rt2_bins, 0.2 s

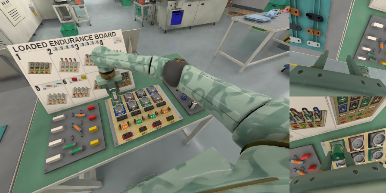R 565 -28 66, -1 0 -100, 0 -100 0, 34. L 415 436 164, 0 0 -100, 1 -100 0, 58. Base. Head -23 50. Camera 144 -30 494, 60 -25 -76, -39 -92 0

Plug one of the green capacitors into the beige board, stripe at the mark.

0 128 128 126 128 128 128 252 128 128 128 128 128 128 121 128 128 128 128 128
